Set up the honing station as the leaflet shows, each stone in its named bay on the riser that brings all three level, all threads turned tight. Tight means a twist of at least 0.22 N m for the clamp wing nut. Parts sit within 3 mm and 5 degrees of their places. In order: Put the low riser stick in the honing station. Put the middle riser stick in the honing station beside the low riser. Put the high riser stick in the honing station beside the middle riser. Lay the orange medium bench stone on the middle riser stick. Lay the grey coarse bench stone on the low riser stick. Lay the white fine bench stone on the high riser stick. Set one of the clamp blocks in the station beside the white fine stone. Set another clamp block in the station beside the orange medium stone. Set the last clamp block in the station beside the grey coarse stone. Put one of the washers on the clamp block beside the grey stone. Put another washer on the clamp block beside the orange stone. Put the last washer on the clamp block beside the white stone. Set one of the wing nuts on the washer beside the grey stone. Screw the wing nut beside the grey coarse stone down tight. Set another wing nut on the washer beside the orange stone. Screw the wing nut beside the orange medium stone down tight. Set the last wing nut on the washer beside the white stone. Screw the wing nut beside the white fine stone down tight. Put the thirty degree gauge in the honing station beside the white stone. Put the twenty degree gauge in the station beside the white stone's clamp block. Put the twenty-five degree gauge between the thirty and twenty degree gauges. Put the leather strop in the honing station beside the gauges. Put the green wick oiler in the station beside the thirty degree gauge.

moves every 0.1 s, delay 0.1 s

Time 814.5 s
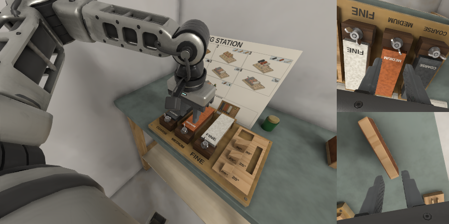C543 R632580293499600499564500423029e623520221 L515569319510599510428500569036e441507326 E529543

R509505512500487499500 L466496524493500507500
R505502506500494500500 L476497517496500505500
R502501502 L485498511498500504500
L493499506499500502500
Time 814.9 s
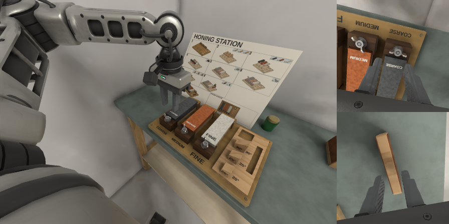C543 R636582298500600500576500435029e621522227 L502567328501600500428501569036e430510324 E529543

hold
L500500500
hold
hold
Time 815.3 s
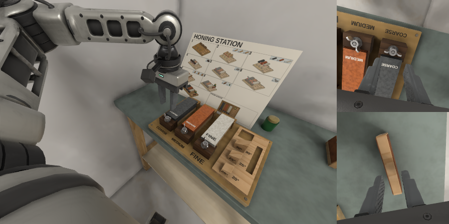C543 R636582298500600500576500435029e621522228 L501567329500600500428500569036e429511324 E529543

hold
R499504500500499500500
R499510501501498499500
R500519501500498499500
R500523500500499500500
